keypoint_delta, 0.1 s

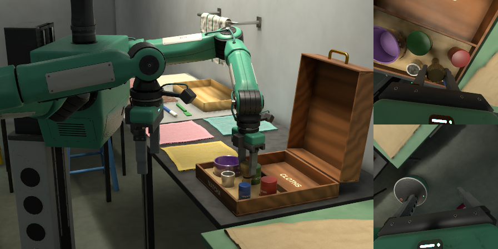R -86 418 1090, 0 100 0, -16 0 -99, 110. L 178 630 1545, 0 100 0, 49 0 -87, 44. Base. Camera 732, 0 30 95, 100 1 0

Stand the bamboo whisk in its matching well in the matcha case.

R500500500500500500500500500 L500506500498500504502500496 B500500500
